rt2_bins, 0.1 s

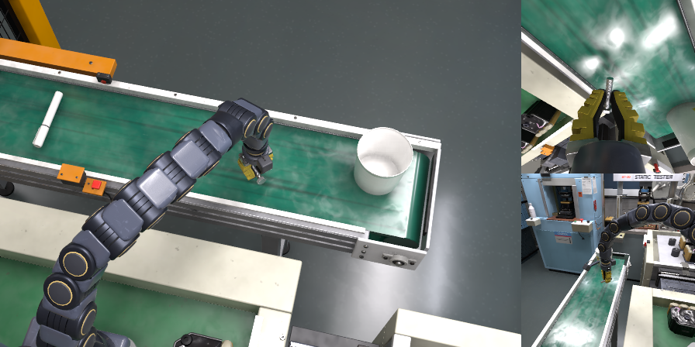R 424 -206 86, -1 0 -100, 67 -75 -1, 4. Camera -125 -337 1252, 42 9 -90, 22 -98 0

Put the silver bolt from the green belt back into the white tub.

0 130 120 133 127 124 120 255
